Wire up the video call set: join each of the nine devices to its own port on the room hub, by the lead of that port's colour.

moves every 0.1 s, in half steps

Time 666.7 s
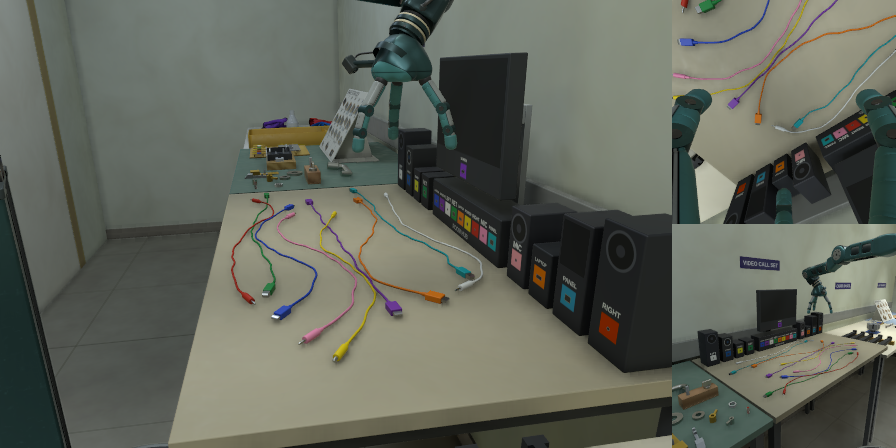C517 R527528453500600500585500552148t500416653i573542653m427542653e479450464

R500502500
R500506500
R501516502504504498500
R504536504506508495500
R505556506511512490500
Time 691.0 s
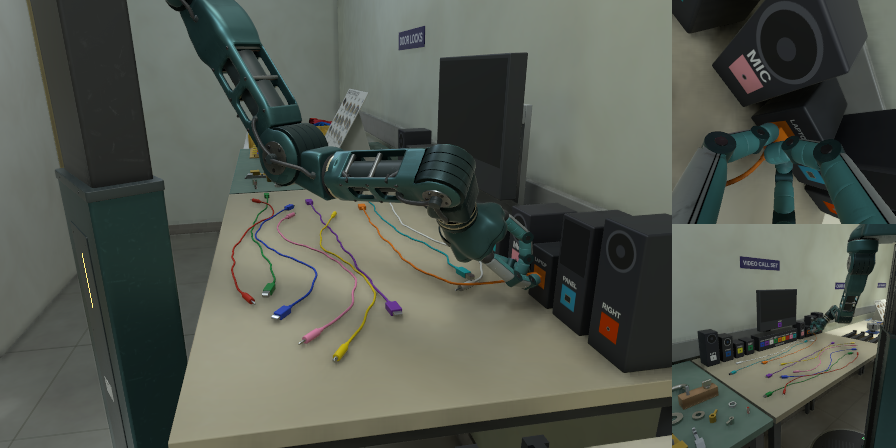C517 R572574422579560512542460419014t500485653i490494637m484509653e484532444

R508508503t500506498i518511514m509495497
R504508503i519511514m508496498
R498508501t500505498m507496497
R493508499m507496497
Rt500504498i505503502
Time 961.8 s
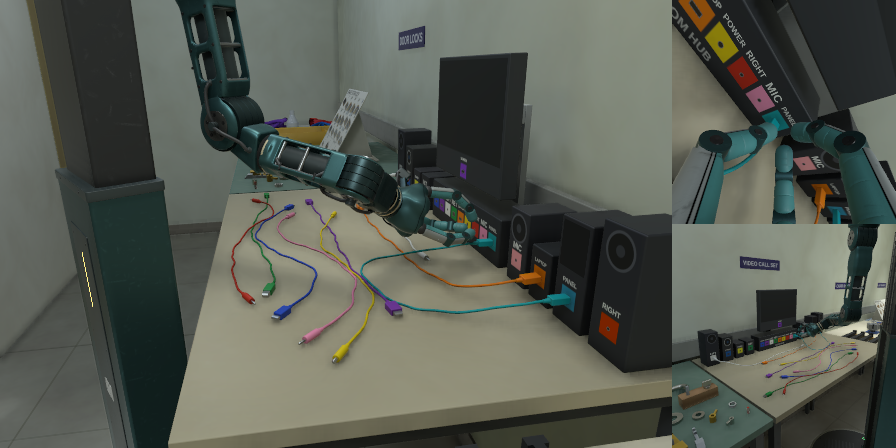C517 R558569462593533512528453416017t500483652i515509652m486508653e454522471

R469482522500526509500t500501500i499500500m501500500
R470492529501534511500
R471496531501536511500t500497502m495503502
R475500530500536509500
R475504530500536509500
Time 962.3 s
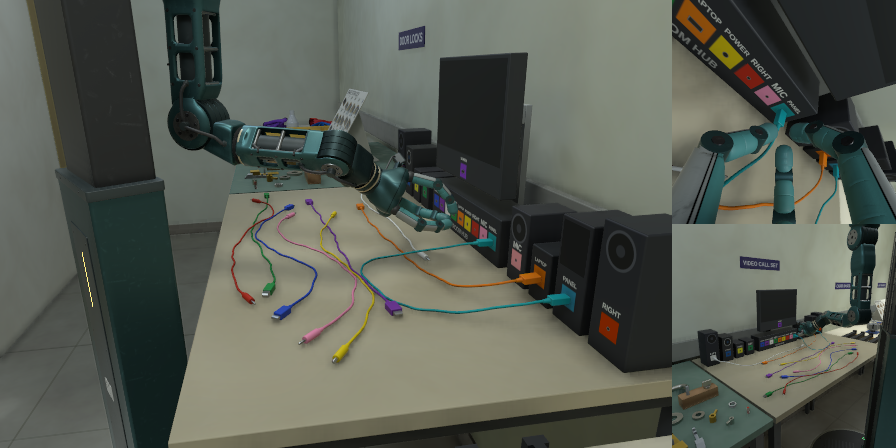C517 R550566468589543483505454411015t500484653i514508652m486508652e438522478

R474506529501536511500
R471506528503538510500
R471508528504538507500
R471510528503536505500
R475510526503534505500
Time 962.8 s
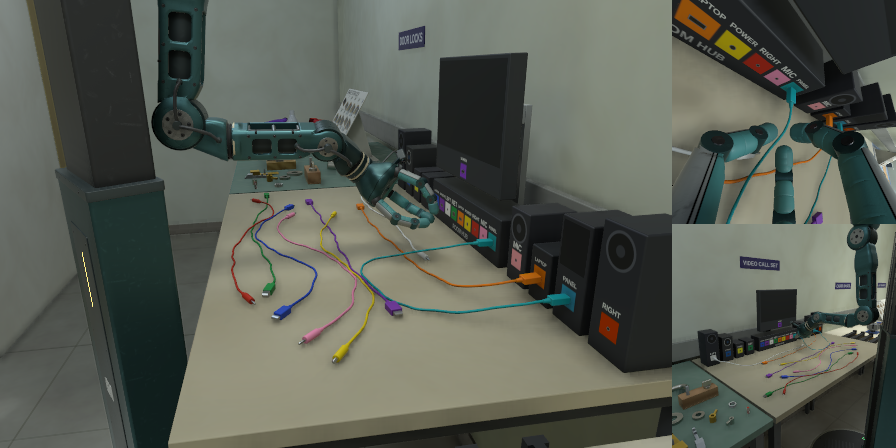C517 R542568475576549456479455413016t500484653i514508652m486508652e431521473

R478510522504532504500
R484510517504526503500
R488508513503520501500
hold
R496504502
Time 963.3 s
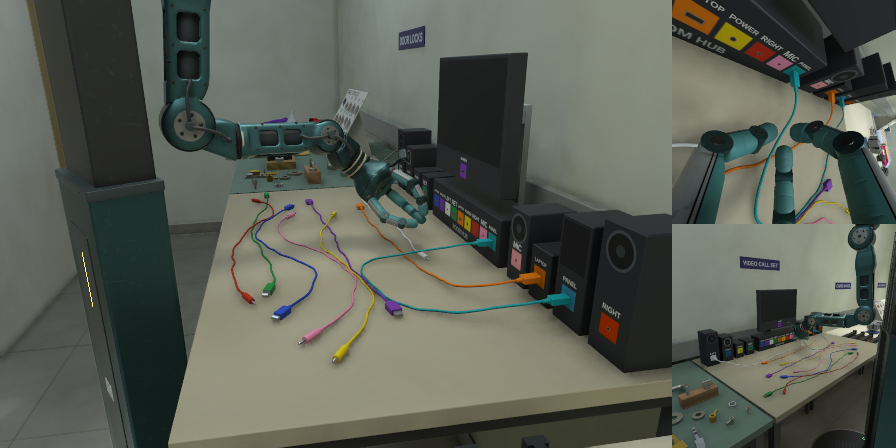C517 R539569478566551445465456417016t500484653i514508652m486508652e434521471

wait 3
R500502500
hold
R500500500e499506498
Re497514499
Re497524499
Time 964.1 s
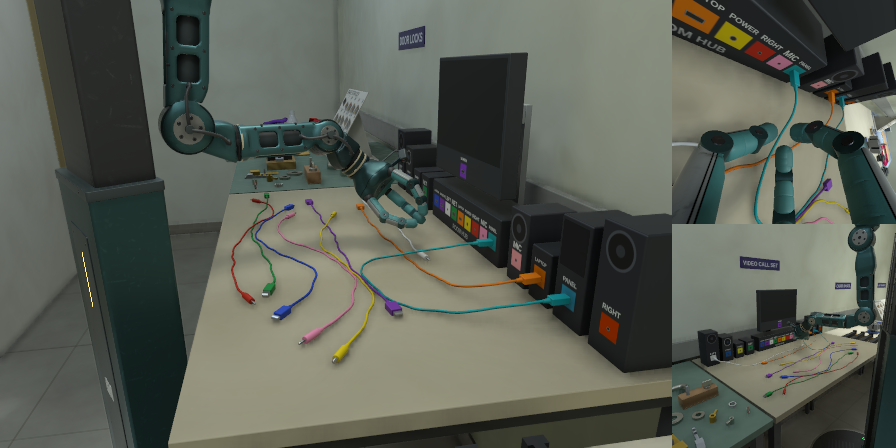C517 R538569478566551445465456417016t500484653i514508652m486508652e434523471

Re497530499
Re497534499
Re497538499
Re500540500
Re500542500
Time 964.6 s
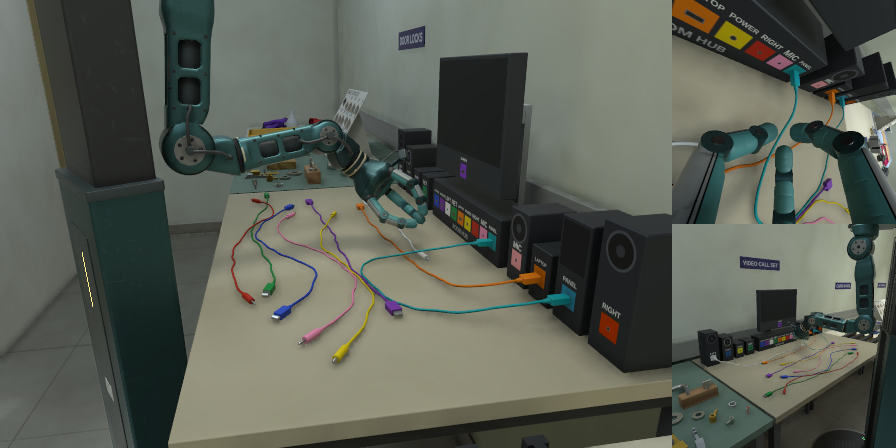C517 R538569478566551445465456417016t500484653i514508652m486508652e433532470

Re503542501
Re503540501
Re505536502
Re505530502
R500504500e505524502
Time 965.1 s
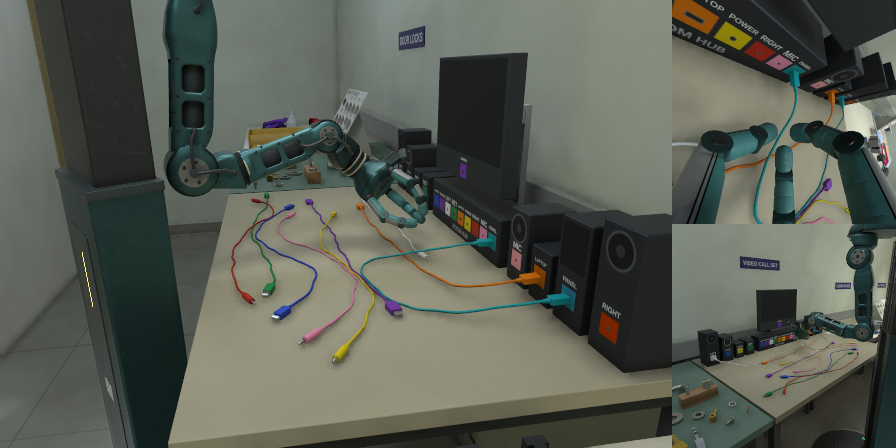C517 R538569478566551445465457417016t500484653i514508652m486508652e433541471

Re503518501
hold
hold
hold
hold
R500506504501506502500
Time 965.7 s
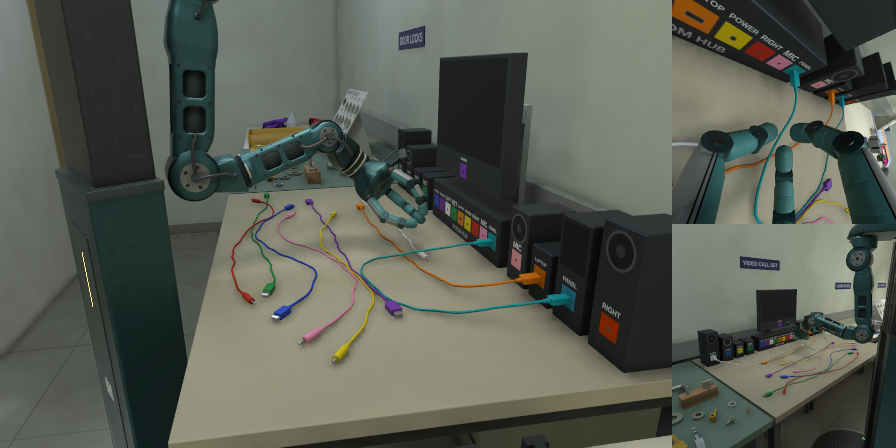C517 R538569478566551445465456417016t500484653i514508652m486508652e434544471

R501508511503512501500
R502510517503518501500
R502512521504524503500
R499516525504528504500
R499516530504532503500
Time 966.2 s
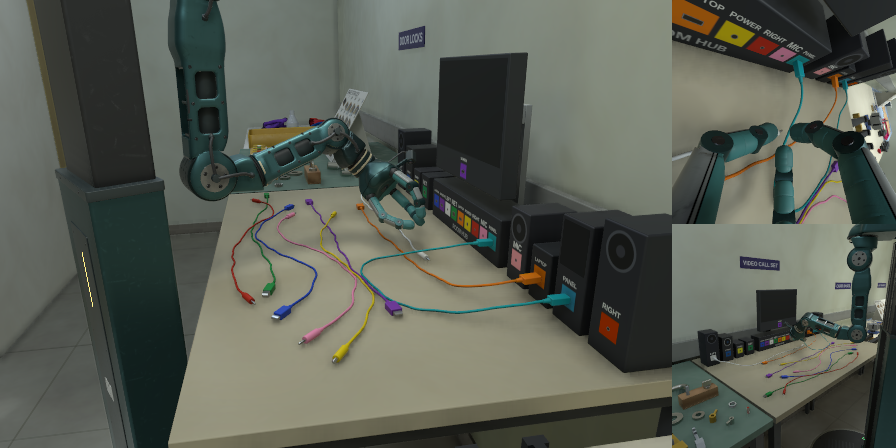C517 R538572482555554436452458423016t500484653i514508652m486508652e442545473

R498518532504534503500
R497516535505534502500
R497516533505534502500
R497516530504532503500
R497514526504528503500
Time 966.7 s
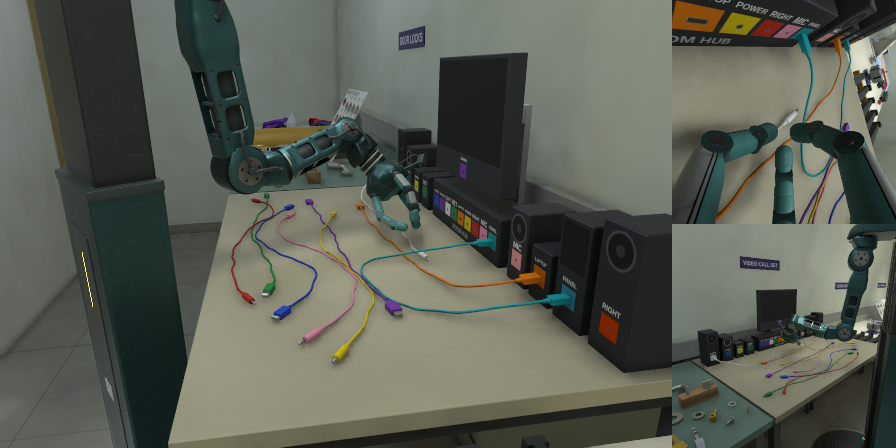C517 R537575489534557425433459438016t500484653i514508652m486508652e455544483

R497512521503522501500
R499510516503518501500
R499508512503512501500
hold
R498502501500502500500
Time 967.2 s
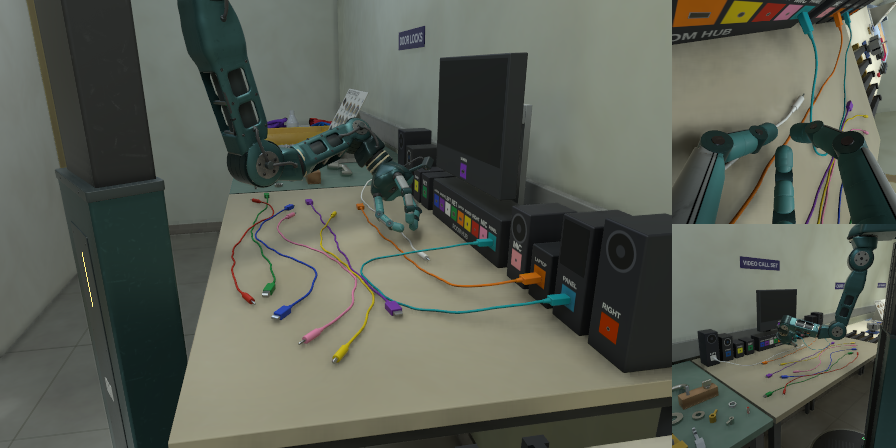C517 R536577494521559422424460449016t500484653i514508652m486508652e460542488

R500502500
hold
hold
R502504490500506500500
R504504480500514500500
R506504472500520500500
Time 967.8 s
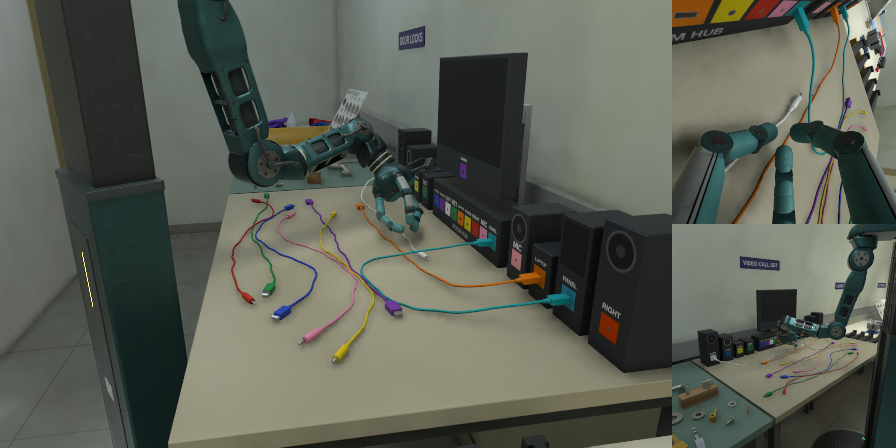C517 R536577492517559421421460453016t500484653i514508652m486508652e461542488

R508504471500522500500
R507506470500522500500
R505510470501518502500
R504520473500510500500
R503532474500504500500
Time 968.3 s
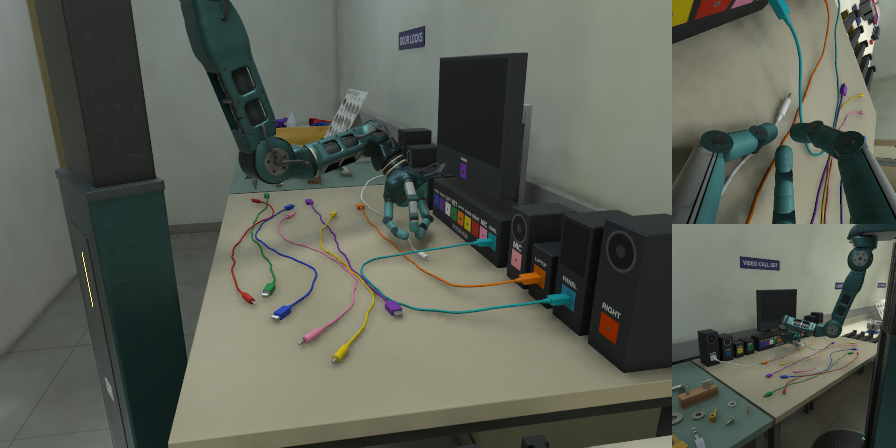C517 R538579484503559419415459467016t500484653i514508652m486508652e466541489

R499534480
R499526489
R500514496
hold
hold
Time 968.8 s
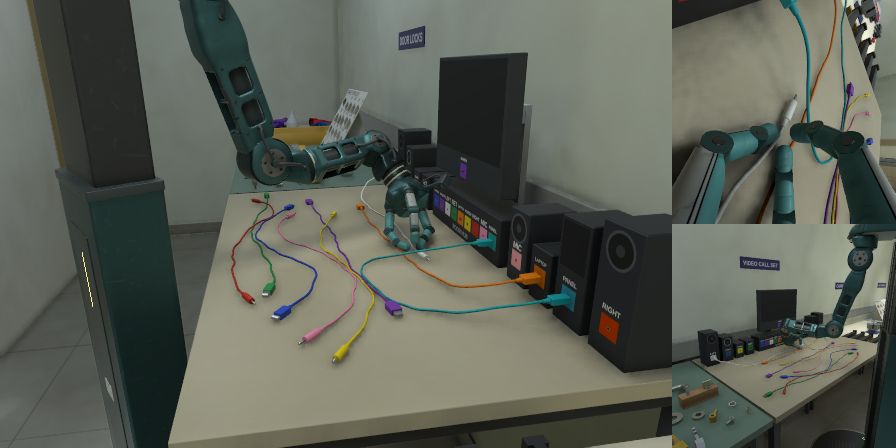C517 R538584482503559419415459467015t500484652i514508652m486508652e465542488

R500510500t500504500i497498500m503498500
hold
R500510500t500504500i496498500m503498500
R502510499i497498500m503498500
Rt500502499i497498498m503498499
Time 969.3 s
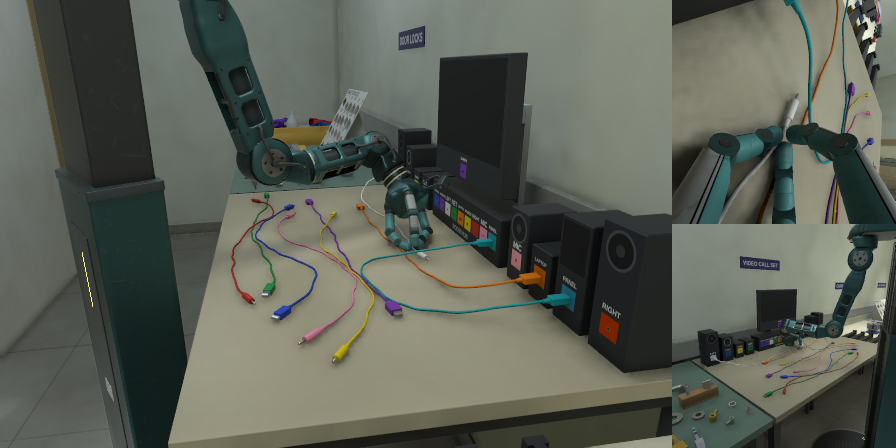C517 R537584482503559419415459467004t500490652i510506652m491505652e465542488

Rt500506497i492495495m507496496
Rt500509496i489494494m511494494
Ri491495495
hold
R501504502
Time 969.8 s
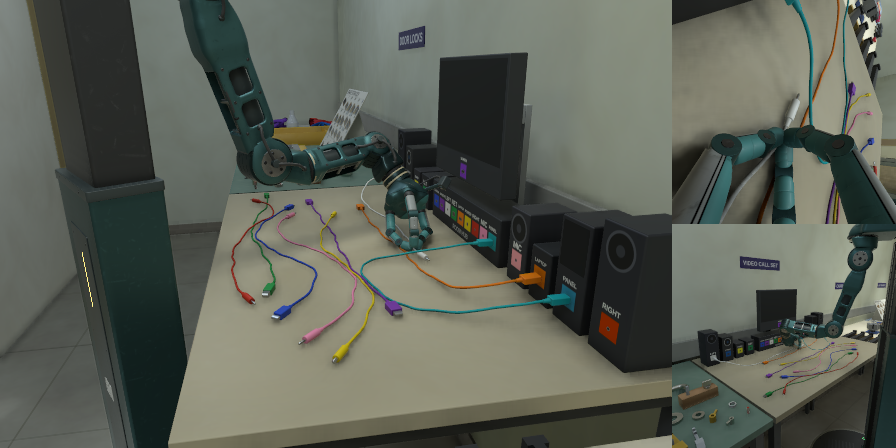C517 R537585482503559419415459467000t500492651i506503650m493504651e465542488

R501498506
R500496513i492495495
R497496521
R497498530t500505498i495497498m506497497
R496500540t500502499i499499499m503498498
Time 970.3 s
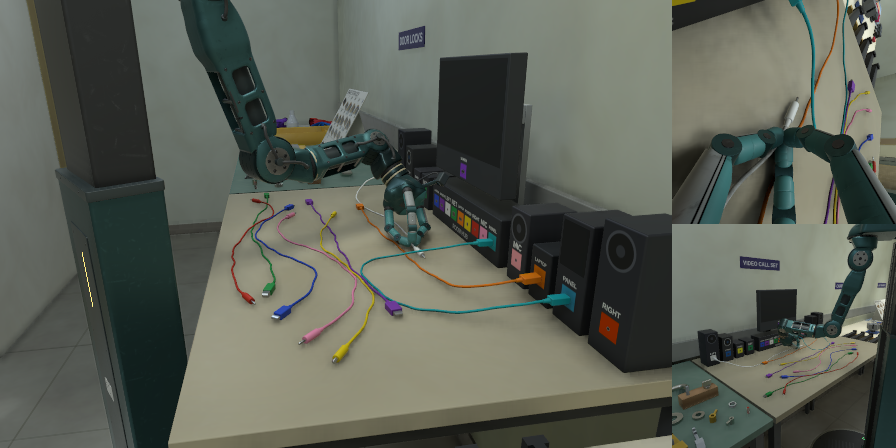C517 R537584486503559419415459467000t500492651i506504650m492504651e466541489

R493500548i498499499
R494502550t500503499
R497502547
R497502535m504498498
R498500523
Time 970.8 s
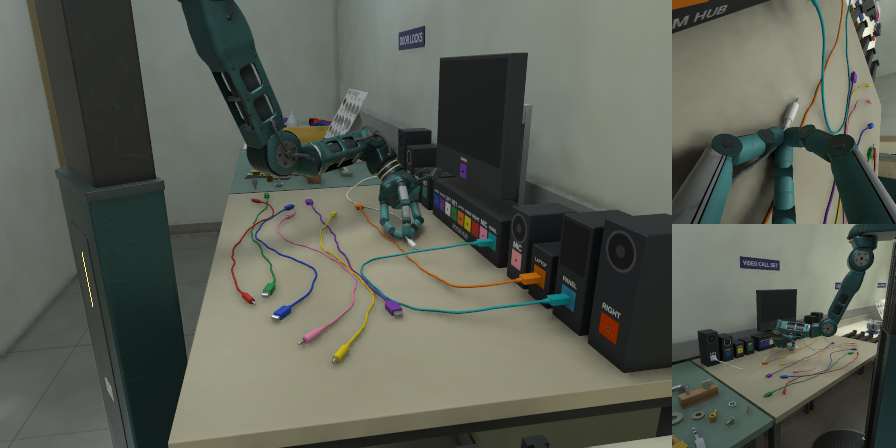C517 R536583497503559419415459467000t500492652i507504651m492505651e469539495

hold
hold
hold
R500502500i498499499
Rm503498498
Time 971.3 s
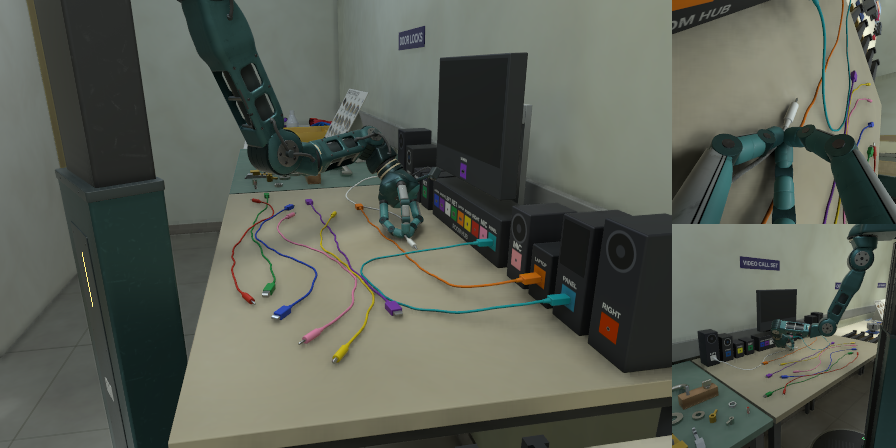C517 R536583499503559419415459467001t500492652i507504651m492505651e469539496

Rt500499499i501500500m500500499
Rt500492500i507504501m494503500
Rt500488501i511507502m490506501
Rt500489501i511506502
Ri507504501m494504501
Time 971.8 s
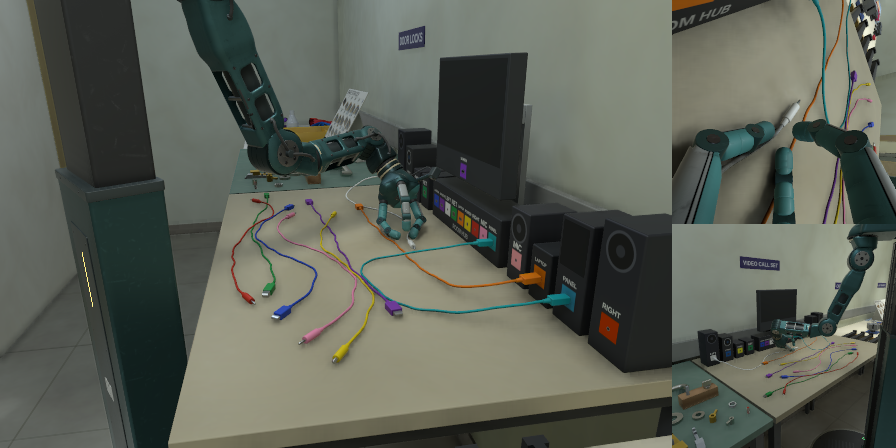C517 R536583499503559419415459467024t500479653i517510652m483510652e469539496

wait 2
Rt500499500
hold
R500502500t500498500
R498490501
R499474503
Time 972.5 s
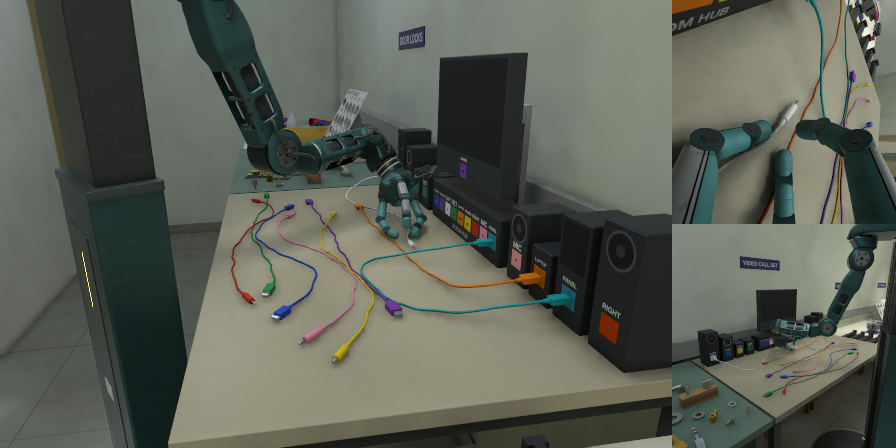C517 R536581499503559419415459467028t500477652i519511653m481511652e469539496

R501468502t500500501
R500470500t500501500
R499482498
R500494500
hold
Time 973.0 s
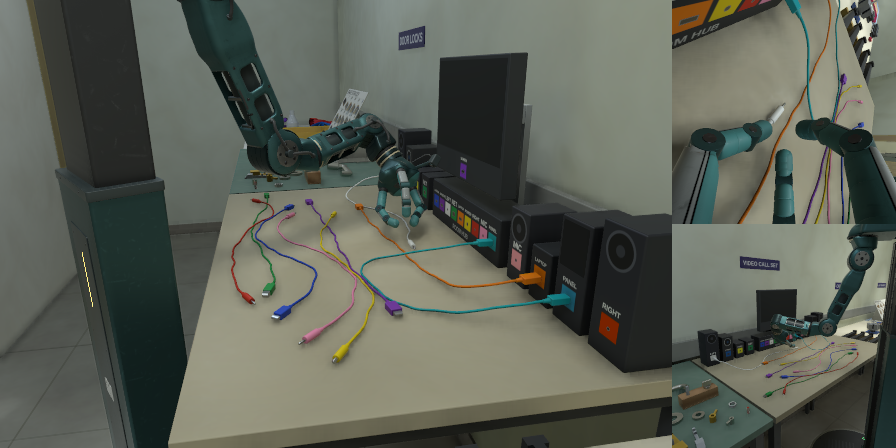C517 R536576499503559419415459467028t500478652i519511653m481511652e469539496

hold
R498502496506500499500t500498500i502501500m498501500
R496502493513500500500t500495500i504503500m495503500
R495502489519498502500
R493500486524498503500
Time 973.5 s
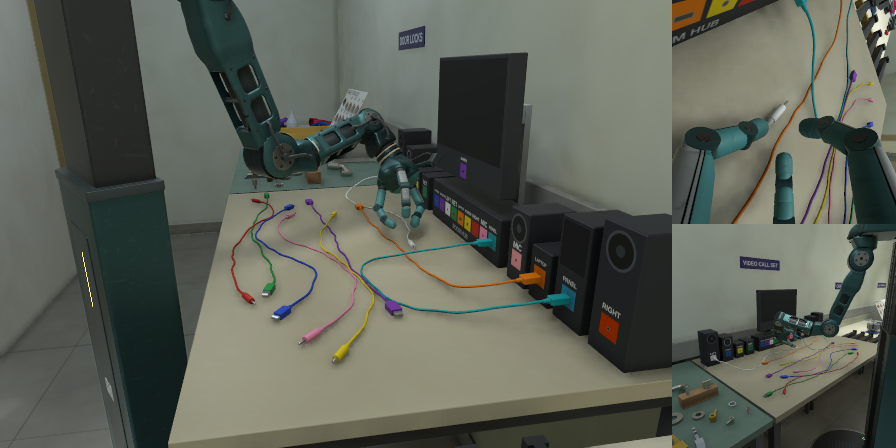C517 R535576498503567426415462462037t500473652i523513653m477513652e468540493

R494500483530498503500
R497500481535498503500
R502500481537498502500
R504498480538498503500
R504500480538498503500
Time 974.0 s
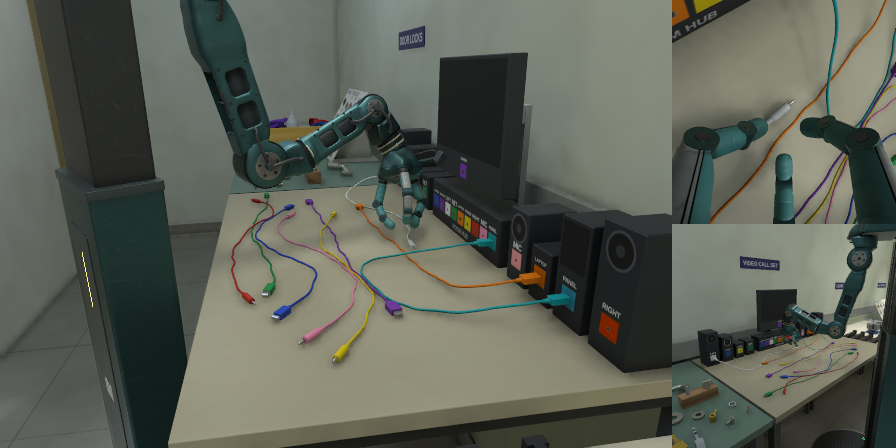C517 R535576494502587451417474450038t500473652i523514653m476514652e463542485

R504500480538498503500
R504502480537498502500
R504502482537498502500
R504504482537498502500
R507506483535498503500
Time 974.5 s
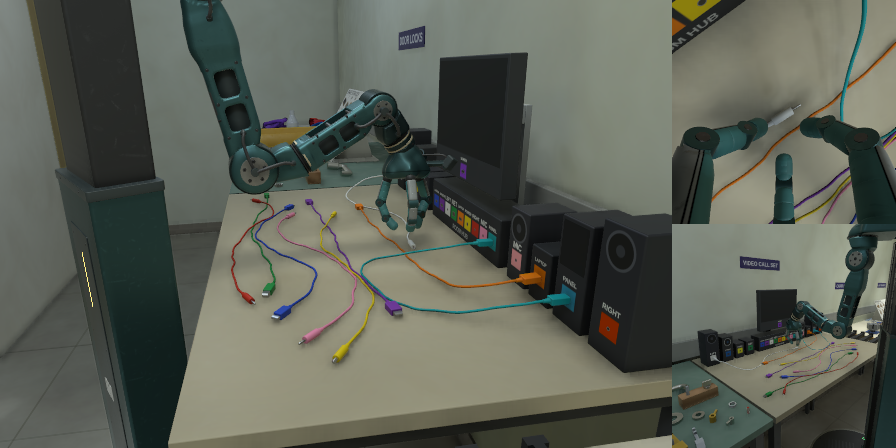C517 R536576490501599483419491443038t500473652i523514653m476514652e461543479

R508508485530498503500
R508510489526498503500
R507510492519498502500
R504512494512500501500
R501518497
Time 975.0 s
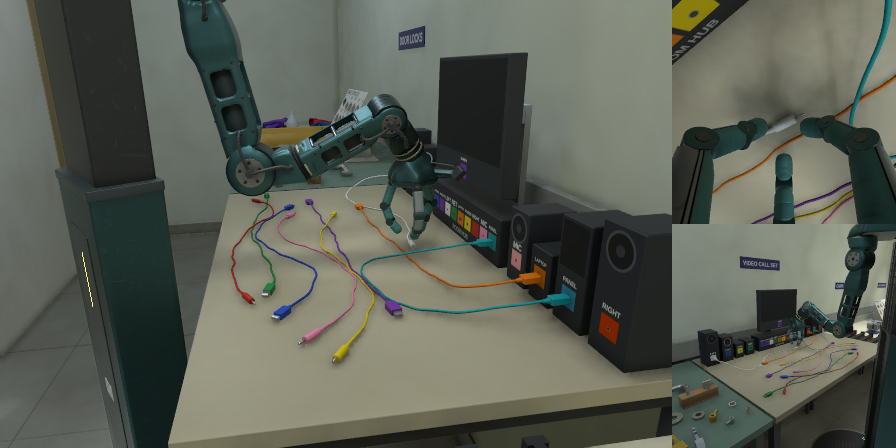C517 R537579488500600501419500441038t500473652i523514653m476514652e461543476

R500522500
hold
R500506500
hold
hold
R501510502500502500500
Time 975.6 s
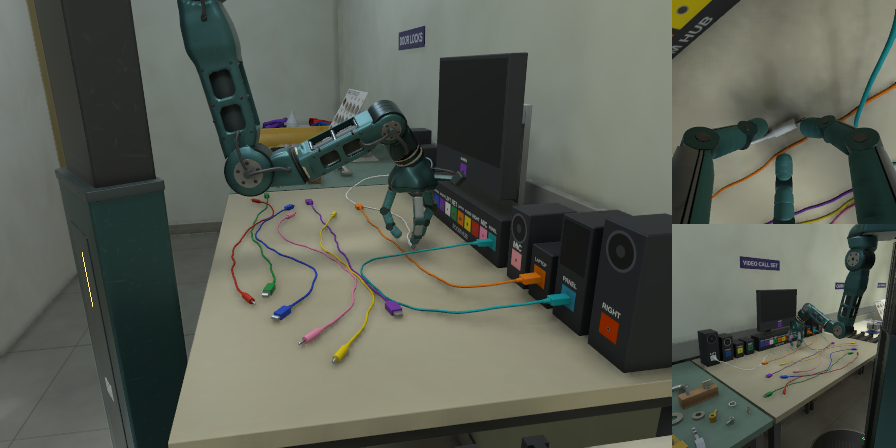C517 R537581488500600501419500441038t500473652i523514653m476514652e460543476

R501516502
R501516502500502500500
R501512502
R500510500
R500510500
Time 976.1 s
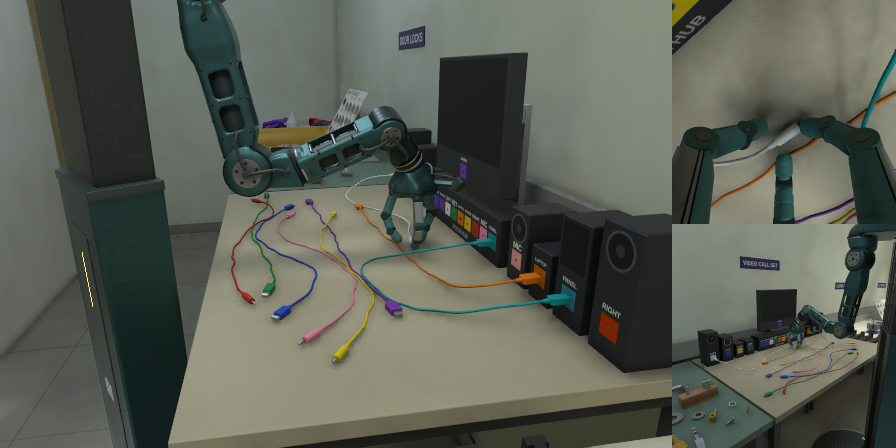C517 R538584488500600501418500442038t500473652i523513652m476514652e460543476

R500508500
hold
Ri501501501
hold
R498508501
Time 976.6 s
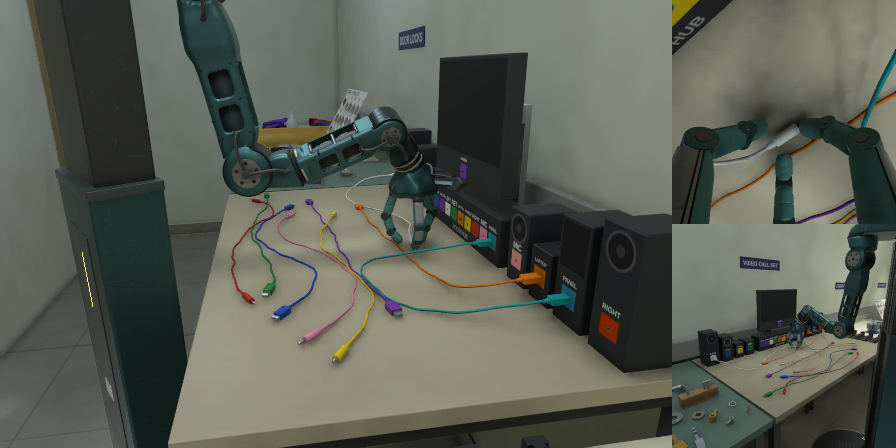C517 R538584488500600501418500442038t500473652i523513652m476514652e460543476

Ri502501501
hold
hold
Rt500509501m506497501
hold
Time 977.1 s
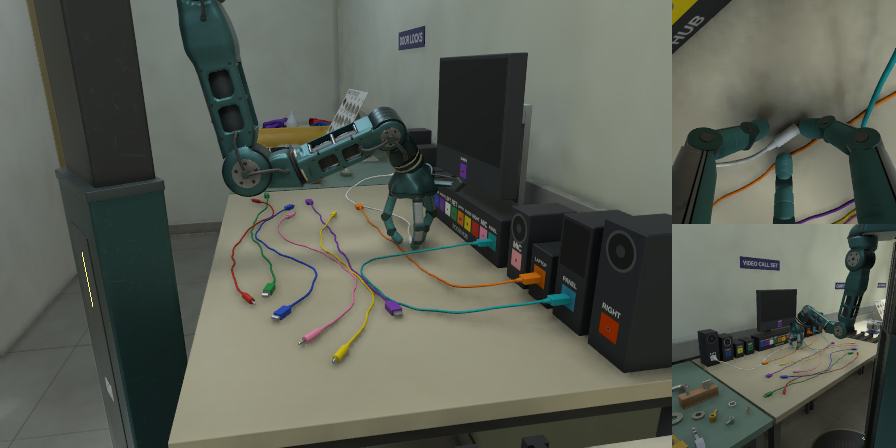C517 R538584488500600500418500442033t500477653i523513652m478513653e459544476

Rt500510500m506497501
Rt500507499m506497501
Rm506496500
Rm508496499
Rm507496498
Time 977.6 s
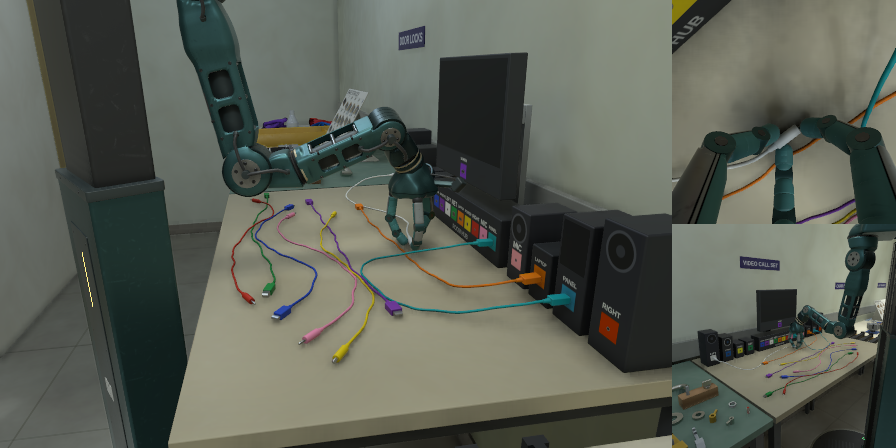C517 R538584488500600500418500442021t500486653i524514652m487508654e459544476

Rm506496498
Rm509495497
Rt500502499m510494495
Rt500503499m511494494
Rt500505498m511493493
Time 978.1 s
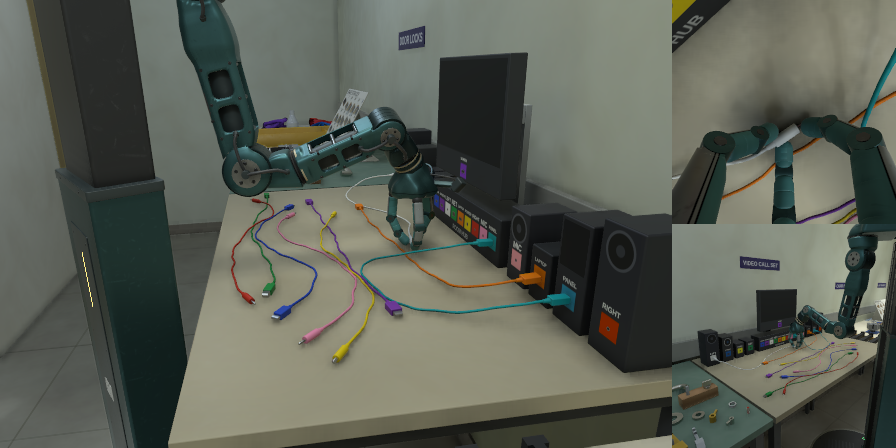C517 R538584488500600500418500442020t500484653i524514652m490506653e459544476

Rt500506498m512493493
R499506503494500501500
R500504504484500499500
R501504506474500497500
R501502506467500497500t500503498m500500499
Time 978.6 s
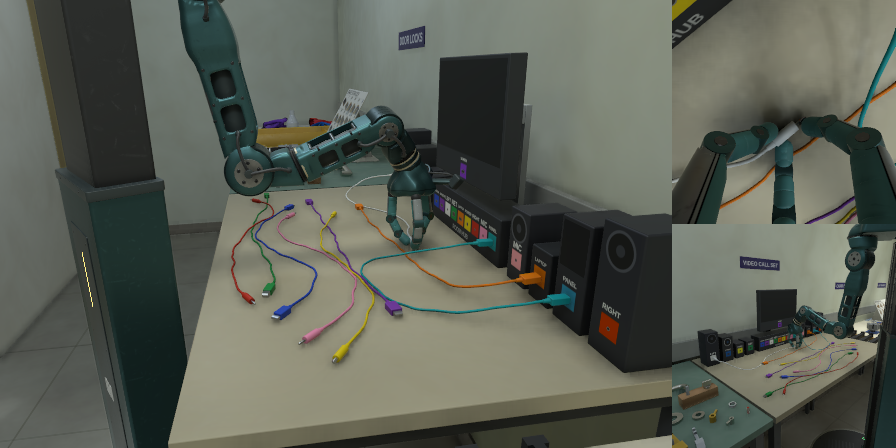C517 R538584488501599487418493443020t500484654i525514653m492505652e459544477

R499502507462500497500t500505497m499501500
R499504507462500497500t500507496
R499502507462500497500t500508496
R501502506462500497500t500508497m504498499
R499504507461500497500m507496498
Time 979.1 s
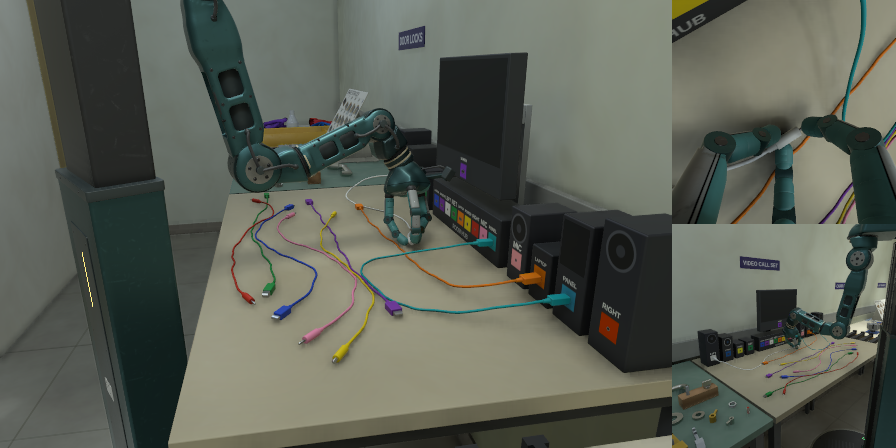C517 R538584489504589454418477448020t500488651i525514653m488507654e461543481

R499506507461500497500
R498506505462500497500t500498501m504497498
R500506504462500497500t500497502m507496496
R500506504462500497500t500497502m509495495
R501506506463500498500m510494494
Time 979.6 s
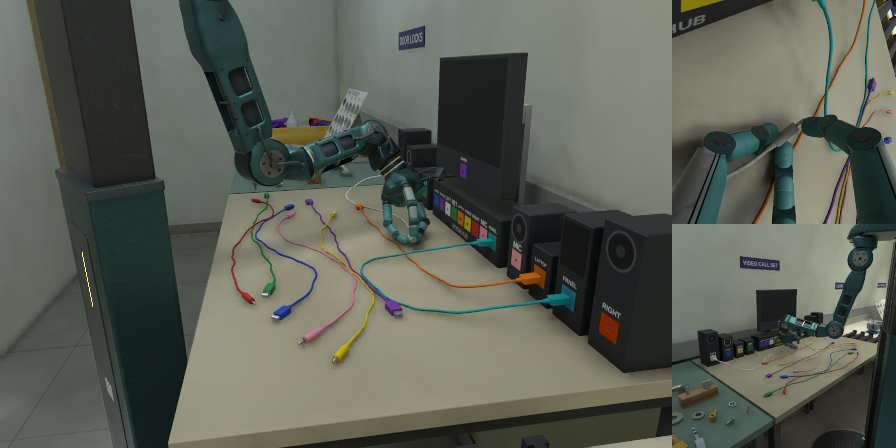C517 R537583490507567426417463459020t500484654i525514653m491505653e464542487

R500508504468500498500t500500499m510494494
R500508504475500499500t500503498
R501506502487500500500t500506497
Rt500509496m506497497
Rt500512495m505497498
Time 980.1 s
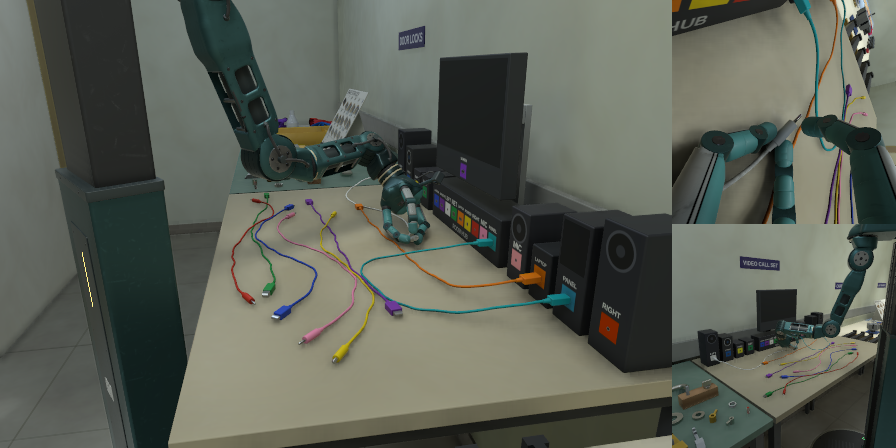C517 R537584490507555417416458465019t500483653i525514653m492504652e467540492

Rt500514494m503498499
Rt500516493m503498500
hold
hold
hold
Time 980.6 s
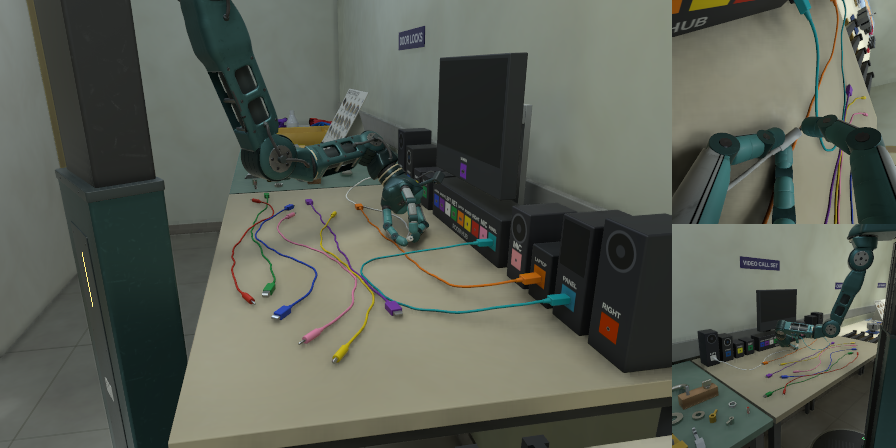C517 R538583490507555417416458465019t500492650i525514653m486508656e467540492

Rt500489504i499499500m506497496
Rt500483506i494497501
Rt500481506
Rt500486504i494497501
Rt500492503i494497501m503499499
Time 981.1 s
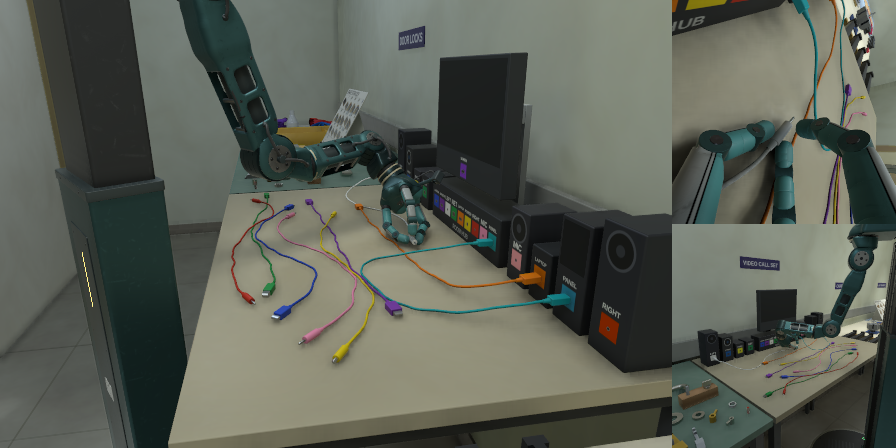C517 R537583490507555417416458465018t500480654i519511654m491505652e467540492

Rt500498501i493496500m502499499
Rt500504500i492495499
Rt500509497i493496498
R500506500500500500500t500512495
Rt500512494
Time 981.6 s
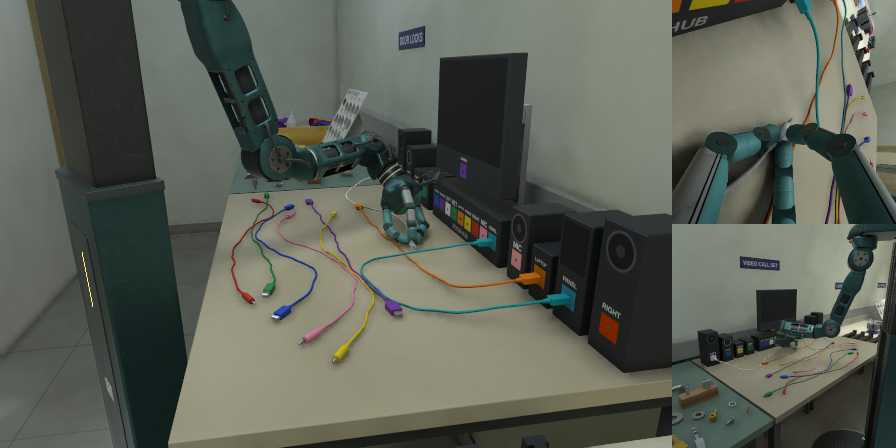C517 R538584490507555417416458465007t500487652i510506653m491505652e467541492

Rt500510495
Rt500504498m503498498
Rt500498501
R499502498t500496502m503498498
R499494498t500499500m501500500
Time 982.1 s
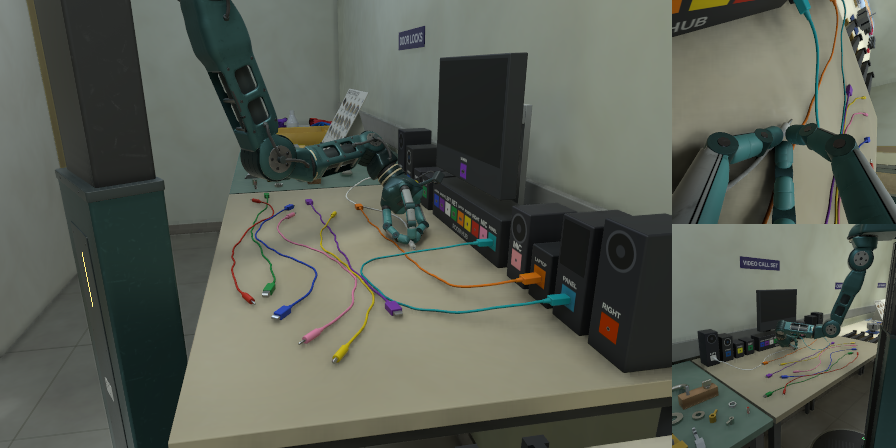C517 R537583490507555417416458465005t500489651i509505653m491505652e466541492

R499486498t500502499i501500500m498501501
R497484499504500500500t500501499i501501500m497502501
R496488500512500501500t500493501i507504500m493504501
R495490498519500502500m494503500
R492492497523500502500t500494502
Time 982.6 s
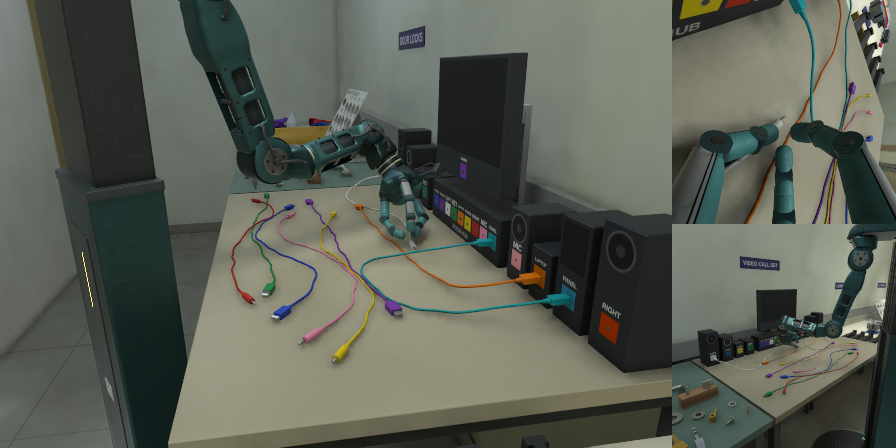C517 R536580490507563423417461461017t500484651i515509653m485509653e465541490

R493492495528500502500t500497501i502501500
R493492495533500503500
R496492493535502503500
R500494496535502503500
R502496495536502504500
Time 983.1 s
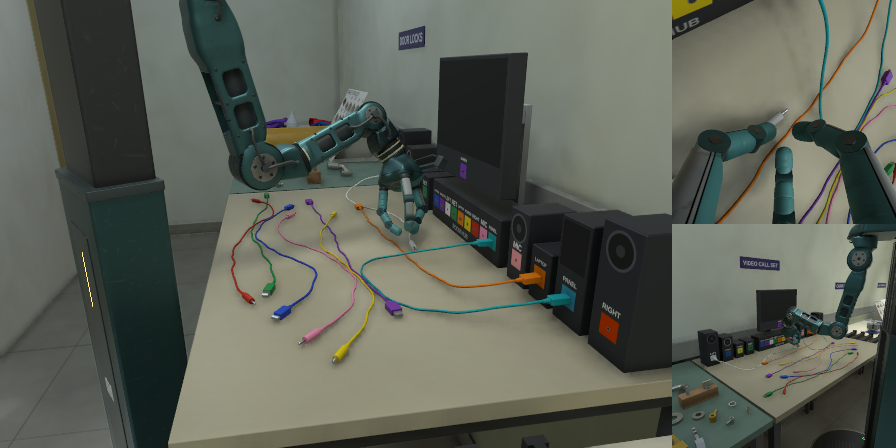C517 R535578489505584445417473451020t500482652i516509653m484509653e461543484

R503498496538500503500
R500500496538500503500
R500502496537502502500
R500504496537502502500
R502506495535500503500
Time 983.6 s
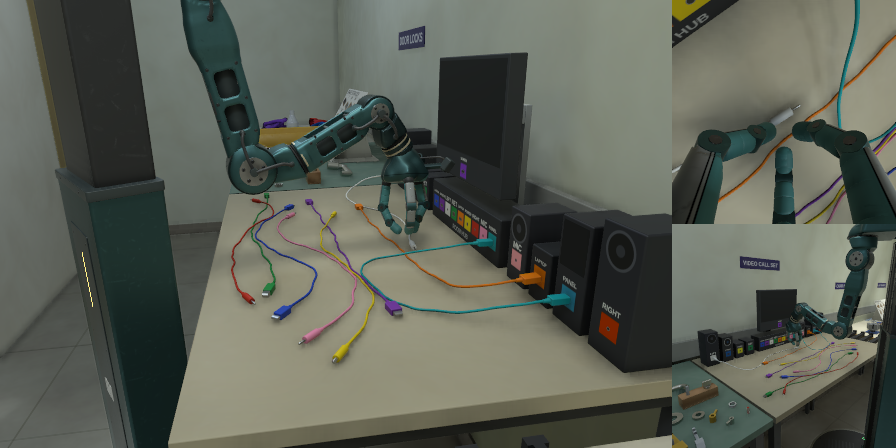C517 R535578489502597476417488445020t500482652i516509653m484509653e460543479

R503506496533500503500
R505508497530502503500
R505508497525502501500
R505508497519502502500
R504510500512500501500
